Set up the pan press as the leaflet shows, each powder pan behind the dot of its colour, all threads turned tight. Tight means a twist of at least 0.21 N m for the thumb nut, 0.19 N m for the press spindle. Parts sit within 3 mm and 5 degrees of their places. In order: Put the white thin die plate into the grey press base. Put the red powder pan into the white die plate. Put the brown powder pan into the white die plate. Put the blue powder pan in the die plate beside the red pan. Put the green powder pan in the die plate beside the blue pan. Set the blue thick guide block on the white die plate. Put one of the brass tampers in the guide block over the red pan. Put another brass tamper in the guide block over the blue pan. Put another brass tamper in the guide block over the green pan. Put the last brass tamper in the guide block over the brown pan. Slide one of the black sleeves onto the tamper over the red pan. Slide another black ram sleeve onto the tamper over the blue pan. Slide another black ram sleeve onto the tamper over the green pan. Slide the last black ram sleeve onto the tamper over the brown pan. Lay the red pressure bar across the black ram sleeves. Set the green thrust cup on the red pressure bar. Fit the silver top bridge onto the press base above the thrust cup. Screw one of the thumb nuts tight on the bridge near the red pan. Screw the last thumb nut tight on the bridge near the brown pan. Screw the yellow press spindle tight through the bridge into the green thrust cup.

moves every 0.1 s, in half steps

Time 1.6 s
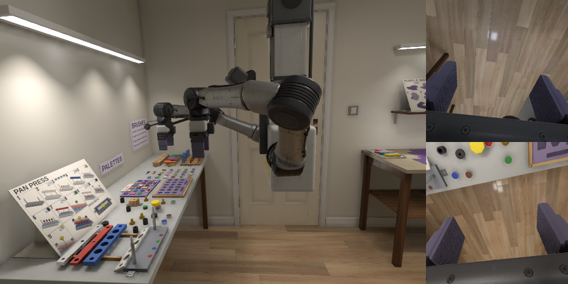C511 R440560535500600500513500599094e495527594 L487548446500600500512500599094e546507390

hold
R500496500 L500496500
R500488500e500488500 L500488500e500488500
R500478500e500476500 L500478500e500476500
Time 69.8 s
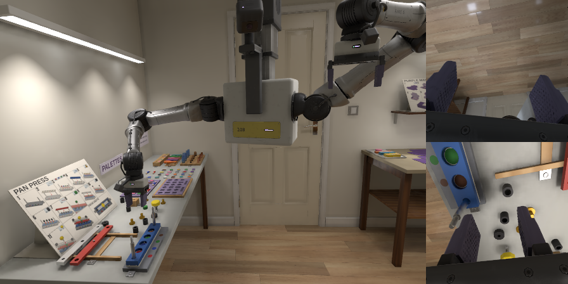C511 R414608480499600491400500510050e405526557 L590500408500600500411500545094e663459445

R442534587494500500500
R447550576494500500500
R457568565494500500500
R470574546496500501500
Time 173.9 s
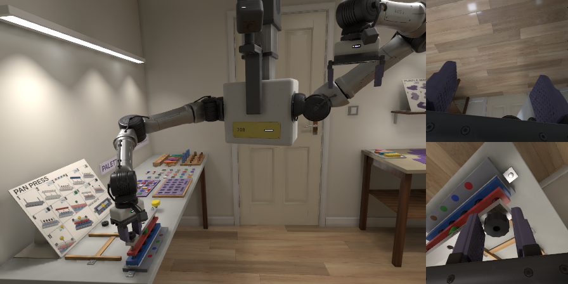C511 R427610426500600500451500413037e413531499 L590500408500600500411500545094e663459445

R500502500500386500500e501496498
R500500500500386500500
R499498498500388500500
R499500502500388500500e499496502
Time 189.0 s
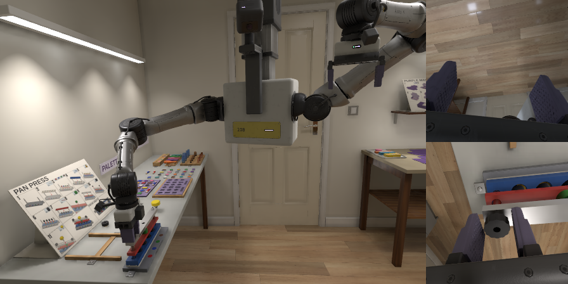C511 R427611426500600500491500600037e413534500 L590500408500600500411500545094e663459445

R500500500500386500500e501496498
R500500500500386500500
R500500500500386500500e501494496
R500500500500386500500
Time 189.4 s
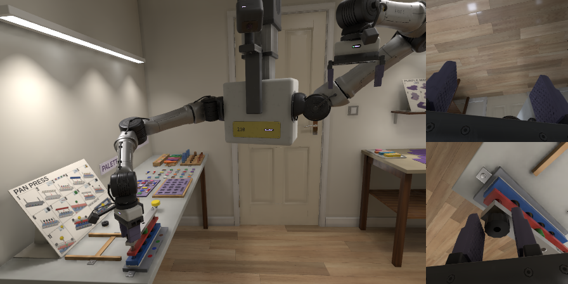C511 R427611426500600500421500561037e413533500 L590500408500600500411500545094e663458445

R500500500500384500500e500490494
R500500500500384500500
R500498500500384500500
R500500500500386500500
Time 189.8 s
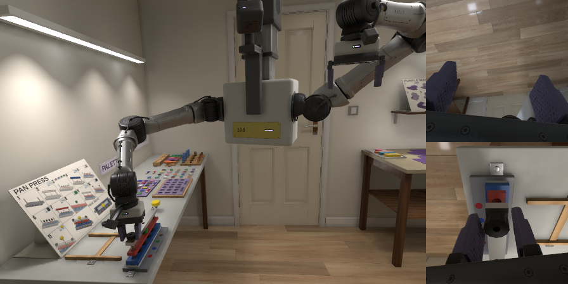C511 R427611426500600500400500491037e413532500 L590500408500600500411500545094e663459445

R500502500500386500500e501494498
R500500500500386500500
R501498498500386500500
R500500500500386500500e501496498
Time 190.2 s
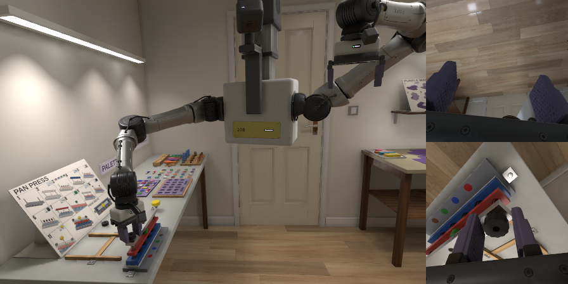C511 R427611426500600500439500421037e413531499 L590500408500600500411500545094e663459445

R500500500500384500500
R500500500500384500500
R500500500500386500500e500498500
R500500500500386500500
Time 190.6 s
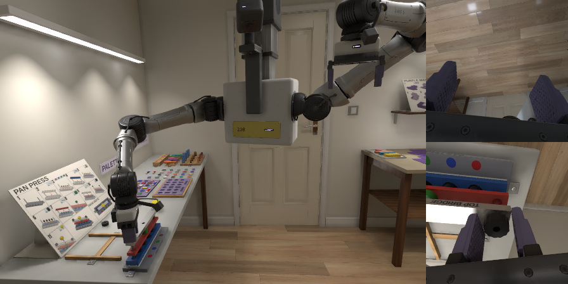C511 R427611426500600500528500404037e413531499 L590500408500600500411500545094e663458445

R500500500498386499500e499490496
R500500500500386500500
R500498500500386500500
R501500498500384500500
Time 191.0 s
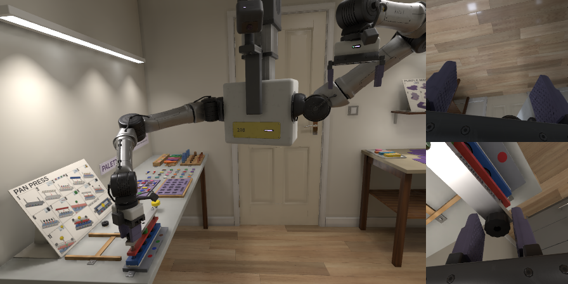C511 R427611426500600500590500456037e413529498 L590500408500600500411500545094e663459445

R500502500500392500500e501494498
R500500500500432500500
R500498500
R500500500500496500500
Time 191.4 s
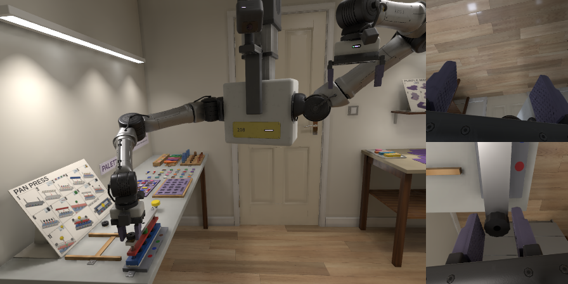C511 R427611426500600500600500507037e413529498 L590500408500600500411500545094e663459445

hold
hold
R500500500500500500484
hold
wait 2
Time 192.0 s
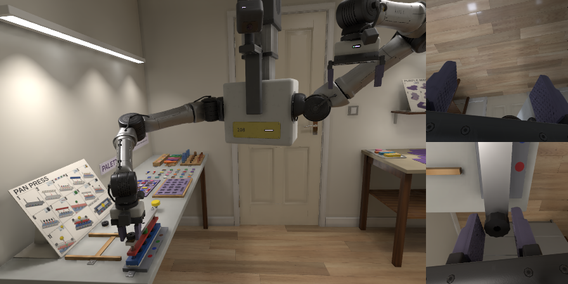C511 R427611426500600500600500507032e413529498 L590500408500600500411500545094e663459445

hold
hold
R500500500500508500500
R500500500500548500492
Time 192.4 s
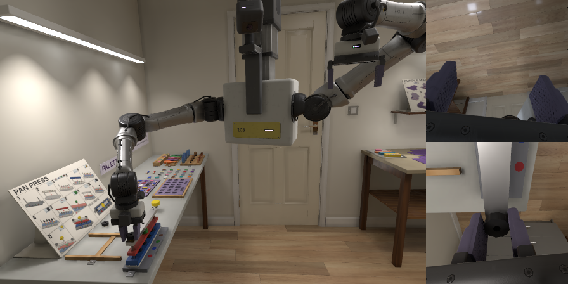C511 R427611426500600500600500505029e413529498 L590500408500600500411500545094e663459445

R500500500500590500500
R500500500500610500500
R500500500500614500500e500500500
R500500500500614500500
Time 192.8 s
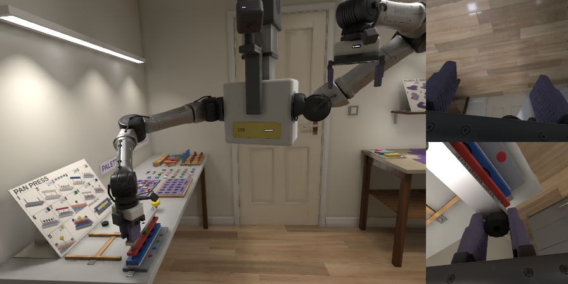C511 R427611426500600500584500446029e413530499 L590500408500600500411500545094e663459445

R500500500500616500500
R500500500500614500500e499502502
R500500500500616500500
R500500500500614500500
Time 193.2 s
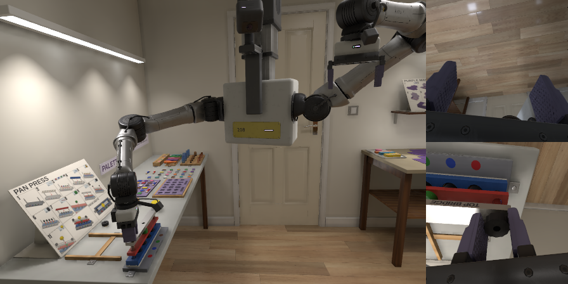C511 R427611426500600500517500401029e413530499 L590500408500600500411500545094e663459445

R501500498500616500500e501500498
R501500498500616500500
R501500498500614500500
R501500498500614500500
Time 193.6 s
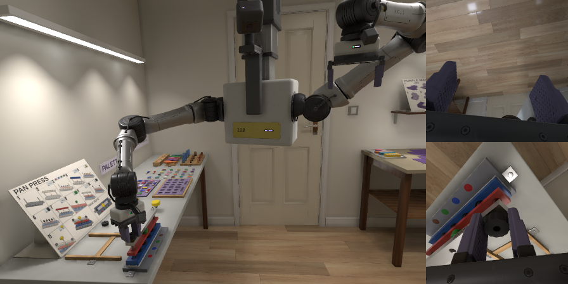C511 R427611426500600500430500428029e413531499 L590500408500600500411500545094e663459445

R501500498500616500500e502504501
R501500498500616500500
R501500498500616500500e501500498
R499500498500614500500
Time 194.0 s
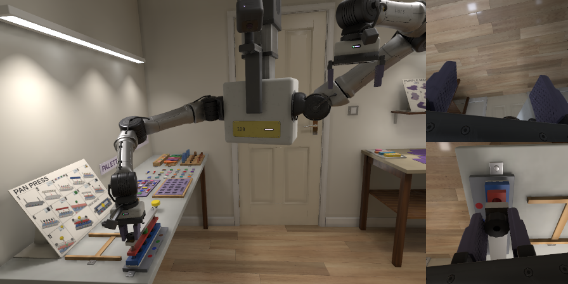C511 R427611426500600500400500494029e413532500 L590500408500600500411500545094e663458445

R499500498500614500500
R499500498500616500500e500502500
R499500498500616500500
R499500498500614500500
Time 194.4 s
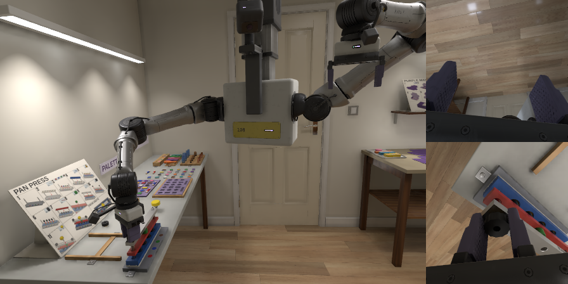C511 R427611426500600500436500577029e413533500 L590500408500600500411500545094e663459445

R499500498500614500500e501506502
R499500498500616500500
R498500499500616500500e500502500
R498500499500614500500
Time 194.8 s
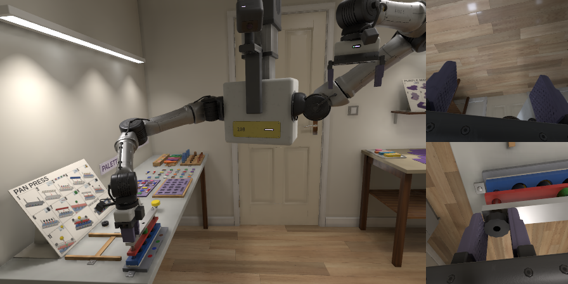C511 R427611426500600500514500599029e413534501 L590500408500600500411500545094e663458445

R498500499500614500500
R498500499500616500500e500504500
R498500499500608500500
R498500499500568500500
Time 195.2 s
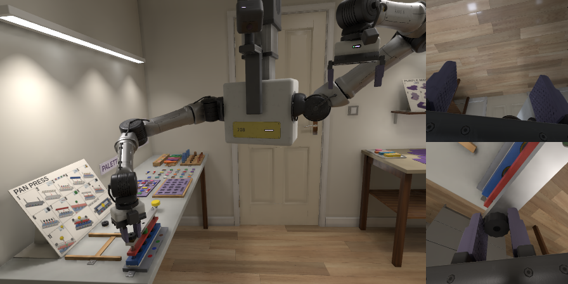C511 R427611426500600500582500557029e413535501 L590500408500600500411500545094e663459445

hold
R498500499500504500500
hold
R498500499500500500510
R498500499500500500508
hold
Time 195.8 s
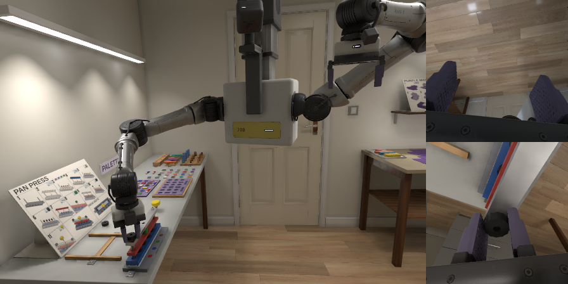C511 R427611426500600500588500547029e413535501 L591500408500600500411500545094e663459445

hold
hold
hold
R502500501502492501500
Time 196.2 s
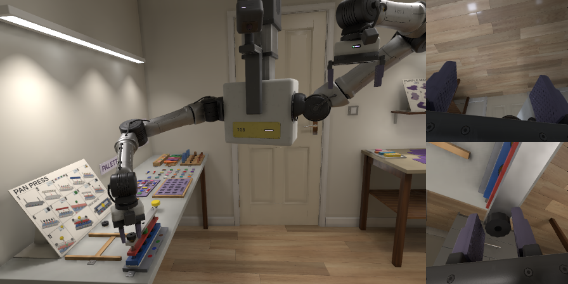C511 R427611426500600500588500547037e413535501 L590500408500600500411500545094e663459445

R502500501500456500500
R500500500500416500500
R499500502500396500500e499490496
R500500500500392500500
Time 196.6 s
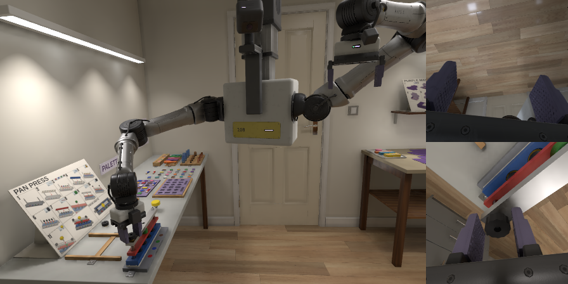C511 R427611426500600500554500584037e413535501 L590500408500600500411500545094e663459445

R500500500500392500500
R500500500500392500500
R500500500500392500500e501494498
R500500500500392500500
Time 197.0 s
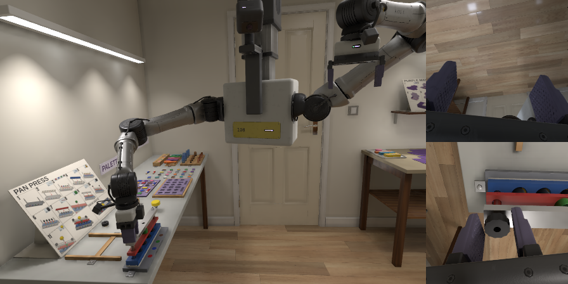C511 R427611426500600500479500598037e413534500 L590500408500600500411500545094e663459445

R500500500500392500500
R500500500500392500500e499490496
R500500500500392500500
R498498499500392500500
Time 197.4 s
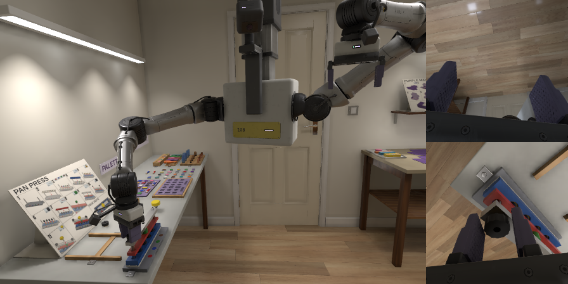C511 R427611426500600500421500562037e413532500 L590500408500600500411500545094e663459445

R500500500500392500500
R500500500500392500500e501494498
R500500500500392500500
R500500500500392500500
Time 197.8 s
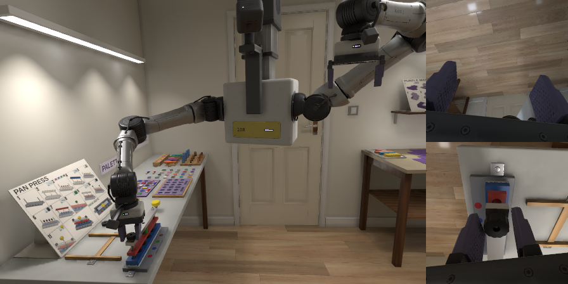C511 R427611426500600500402500479037e413532500 L590500408500600500411500545094e663459445

R500502500500392500500e501496498
R500500500500392500500
R501498498500392500500
R502500501500398500500e500498500
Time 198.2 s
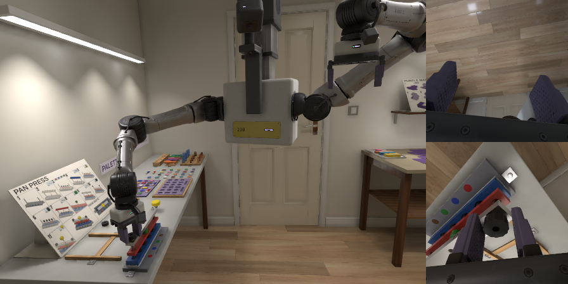C511 R427611426500600500447500416037e413531499 L590500408500600500411500545094e663459445

R500500500500436500500
R500500500500476500500
R500500500500496500500
hold
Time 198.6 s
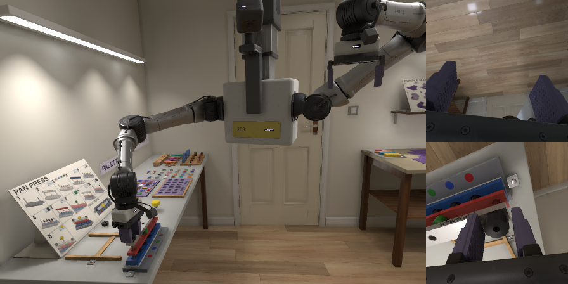C511 R427611426500600500473500404037e413531499 L590500408500600500411500545094e663458445

hold
R500500500500500500479
hold
hold
hold
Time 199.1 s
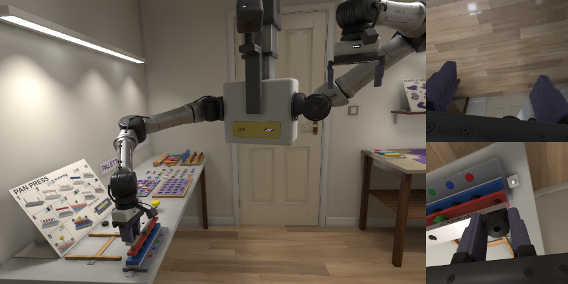C511 R427611426500600500473500404029e413531499 L590500408500600500411500545094e663458445

hold
hold
R498500499500508500500
R498500499500544500500
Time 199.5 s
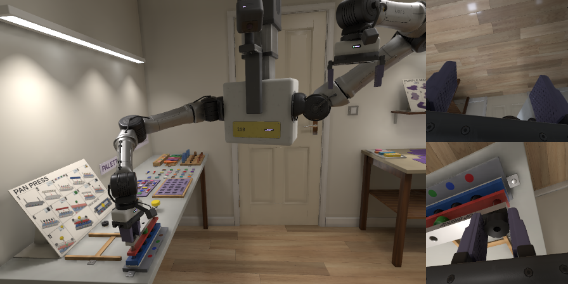C511 R427611426500600500468500405029e413531499 L590500408500600500411500545094e663458445

R498500499500584500500e499500502
R498500499500604500500
R498500499500608500500
R498500499500608500500e499502502
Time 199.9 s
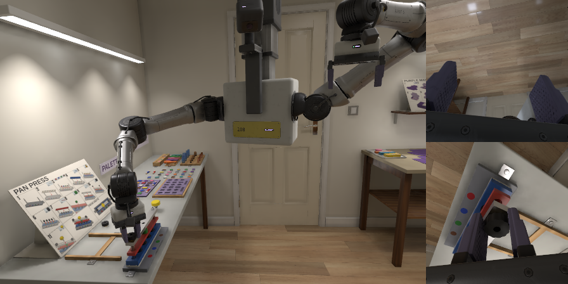C511 R427611426500600500417500444029e413532500 L591500408500600500411500545094e663458445

R498500499500608500500
R498500499500608500500
R500500500500610500500e500500500
R500500500500608500500
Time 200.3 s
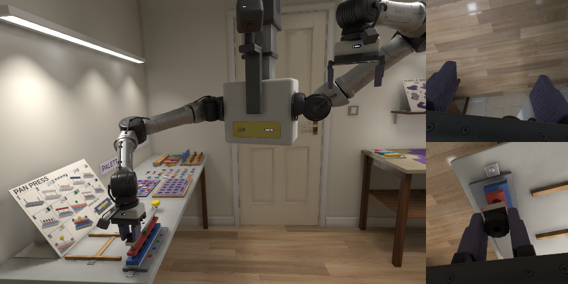C511 R427611426500600500402500519029e413532500 L590500408500600500411500545094e663458445

R500500500500608500500
R500500500500608500500
R500500500500608500500e501502498
R500500500501610498500
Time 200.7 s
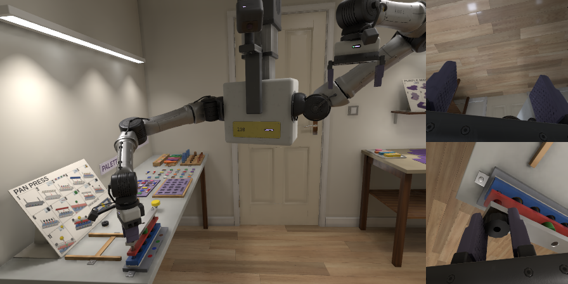C511 R427611426500600500452500588029e413533500 L590500408500600500411500545094e663458445

R500500500501610498500
R500500500500608500500e500504500
R500500500500610500500
R501500498500610500500
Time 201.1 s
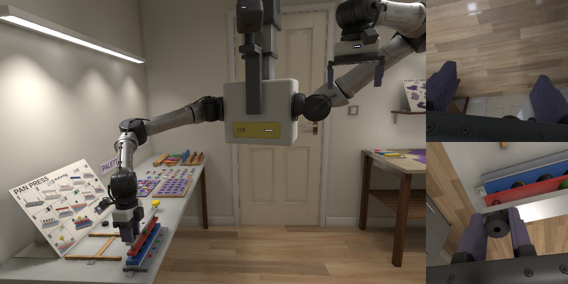C511 R427611426500600500528500596030e413534501 L590500408500600500411500545094e663459445

R501500498500610500500e502506501
R501500498500610500500
R501500498500602500500e500500500
R498500499500566500500
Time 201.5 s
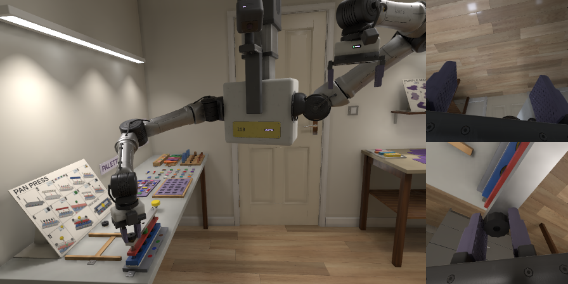C511 R427611426500600500582500558030e413535501 L591500408500600500411500545094e663459445

R498500499500528500500
hold
hold
R498500499500500500513
hold
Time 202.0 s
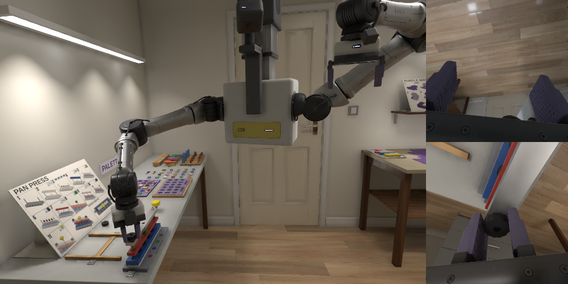C511 R427611426500600500588500547029e413535501 L590500408500600500411500545094e663459445

hold
hold
hold
R502500501
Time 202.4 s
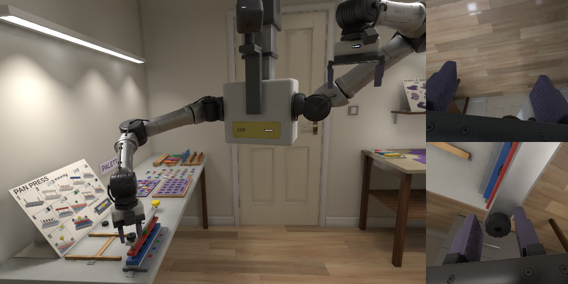C511 R427611426500600500588500547042e413535501 L590500408500600500411500545094e663459445

R502496501
R499478502500496500500
R493460509500488500500
R475454528500474500500
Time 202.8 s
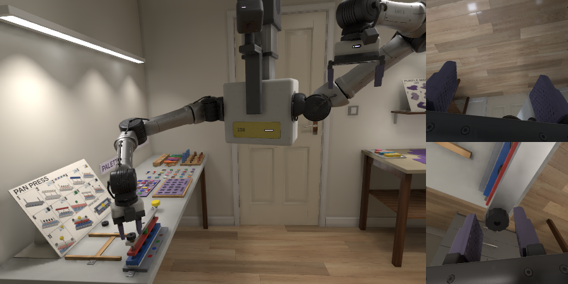C511 R426607427500600500586500551042e412533502 L590500408500600500411500545094e663459445

R456464552500458500500
R441482575500440500500
R435498583500426500500e473480580
R430510586500418500500
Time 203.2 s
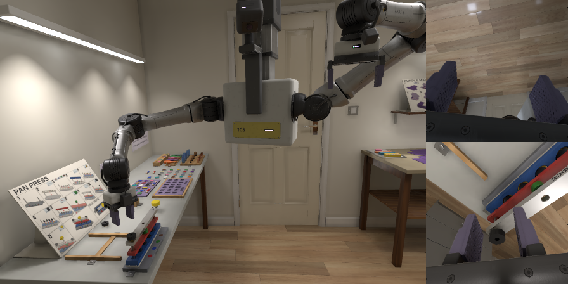C511 R415602440500600500559500581042e406529517 L590500408500600500411500545094e663459445

R429514588500412500500
R431518588500408500500
R432522587500404500500
R430524584500404500500
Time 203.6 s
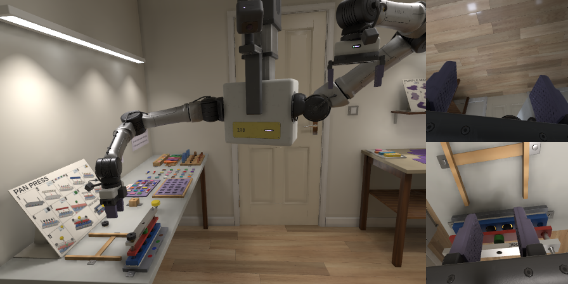C511 R402605457500600500506500600042e404528534 L590500408500600500411500545094e663459445

R430526586502402501500e499492562
R432528585502404501500e501494554
R433530583500406500500e502496551
R435536583500412500500e502500542
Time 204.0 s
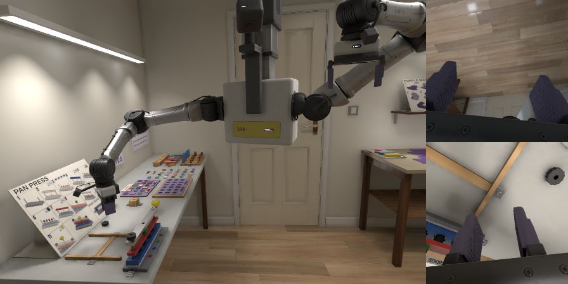C511 R386612477501600500434500575042e404527546 L590500408500600500411500545094e663459445

R435540581499416502500
R439550574499424502500
R448558566500434500500
R465560544500454500500
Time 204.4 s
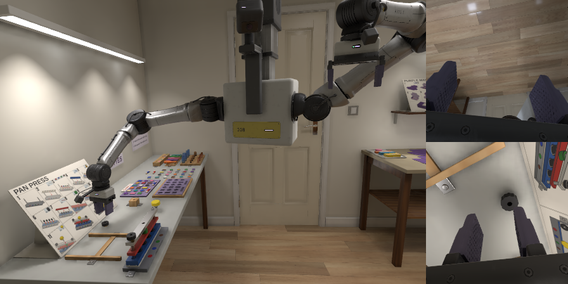C511 R373622493500600500404500529042e405529552 L590500408500600500411500545094e663459445

R481552522500472500500
R496532505
hold
hold
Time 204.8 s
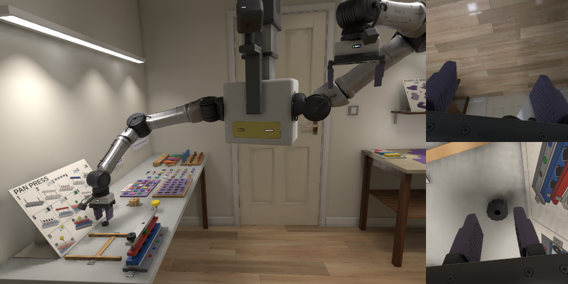C511 R371630496501600500401501517042e405532550 L590500408500600500411500545094e663459445

hold
hold
hold
R499516498
R499532498
